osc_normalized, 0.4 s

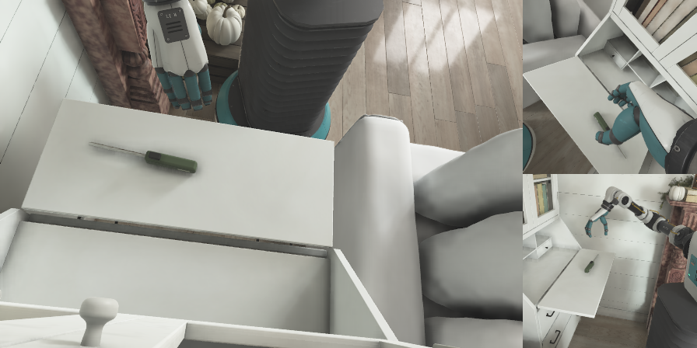R 439 -412 1057, -11 11 -99, 99 8 -10, 71, tips 15 4 124, 21 89 126, 4 91 125, -12 91 122, -28 92 108. Camera 797 -451 1535, -33 21 -92, 21 97 15

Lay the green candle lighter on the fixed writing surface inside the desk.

[0.140, 0.041, -0.448, -0.057, 0.049, 0.013, -0.48, 0.000, -0.038, -0.001, 0.000, 0.014, 0.000, 0.000, -0.007, 0.000, 0.000, 0.000, 0.000, 0.001, -0.007, 0.000]
